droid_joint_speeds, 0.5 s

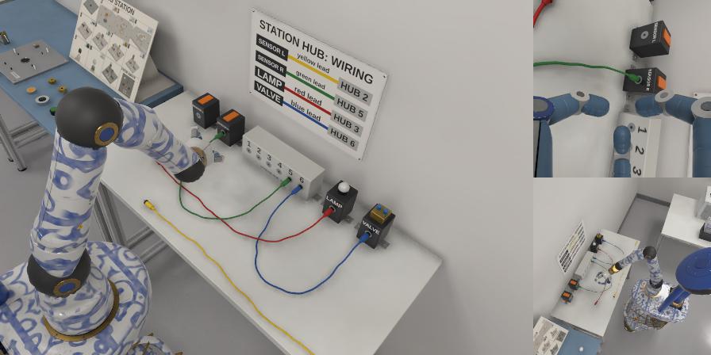R joints 15 17 17 133 -66 -34 77, 536 141 125, 60 56 -57, 78 -27 57, 29, tips 0 -23 133, 19 12 133, -20 11 133. Torso joints 537. Base. Camera -17 -563 970, 53 43 -73, 68 -73 6

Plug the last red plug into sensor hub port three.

[-0.24, 0.20, 0.09, -0.30, -1.09, 0.14, 0.90, 0.79, 0.000, 0.000, 0.000, 0.000, 0.000, 0.000, 0.000, 0.000, 0.000, 0.000, 0.000, 0.000, 0.000]
